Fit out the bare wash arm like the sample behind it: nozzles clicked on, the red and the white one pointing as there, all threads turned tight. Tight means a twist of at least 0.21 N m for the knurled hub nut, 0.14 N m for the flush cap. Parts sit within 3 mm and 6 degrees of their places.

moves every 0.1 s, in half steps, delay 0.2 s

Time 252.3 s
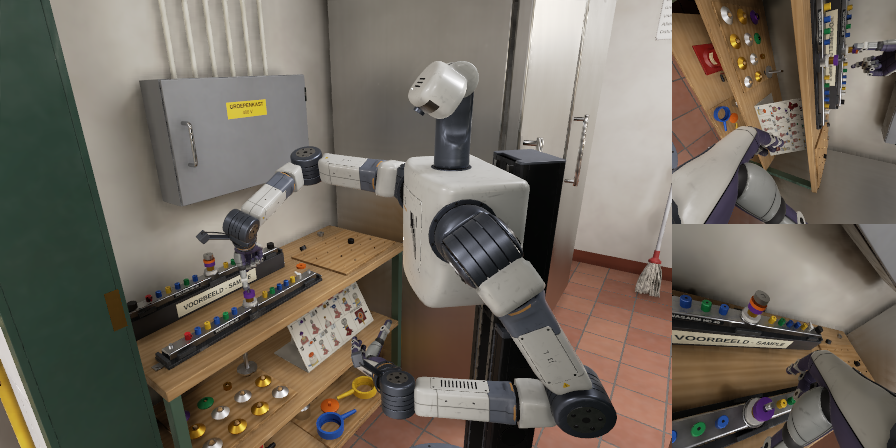C520 R427634514500600500483500598070t515488623i515602625m507544575r490540566l478539559e474562555 L514652465523474594566434465096t515512623i521394624m504394625r487393622l472396602e600640392

R520504546t500512498i500493498
R525506561t500510493i500493490
R534510582t500511486i500489483
R542514598500502500500t501510485i501490484
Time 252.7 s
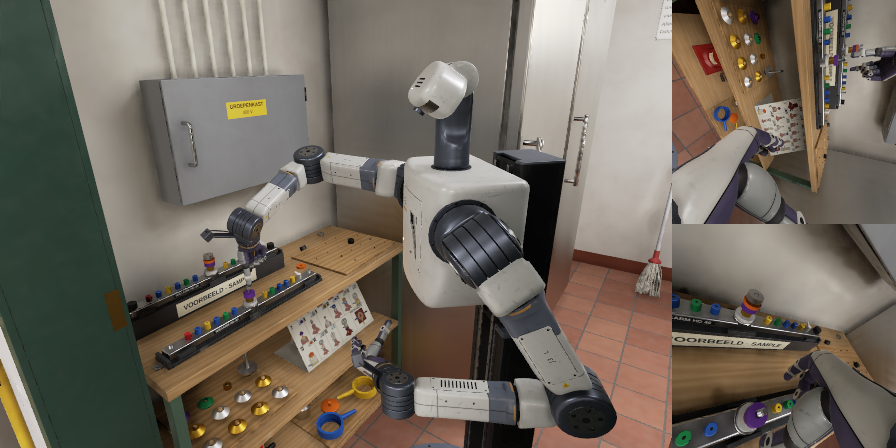C520 R430634521500600500483500599047t515504623i515589625m507544575r490540566l478539559e479562562 L514652465523474594566434465096t515512623i521394624m504394625r487393622l472396602e600640392

R545520607t500504491i500498492
R545522607t500502497i500501500m500500499
R545526607t500504499i500498501m500500498r500500499l500500499e581506564
R546530605t500501500i500499500m500500499r500501500l501500500
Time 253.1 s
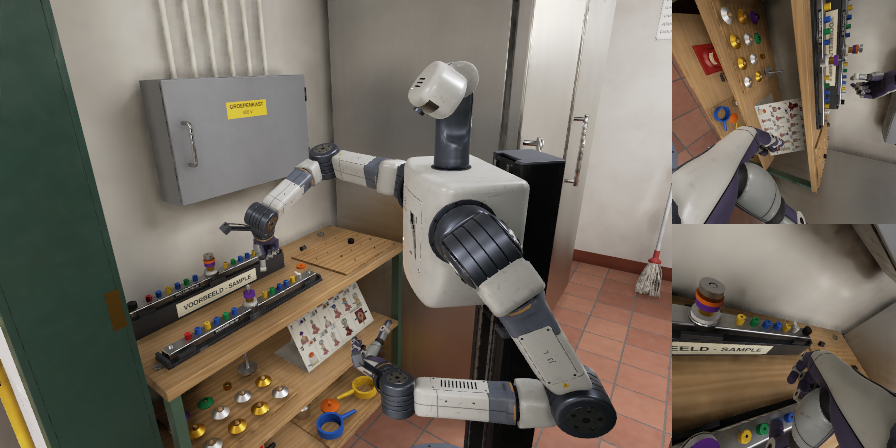C520 R438638541500600500484500599032t516514609i516579608m507544575r490540566l478539559e494564578 L514652465523475594566434466096t515512623i521394624m504394625r487393622l472396602e600640392

R544532601t500503499i501497498m500500499r500500499l501500499
R544536601500502500500t500504499i501495498m500500497r500500497l501500497
R542534602
R542534602t501499499i500502500m500500502r500500501l500500502
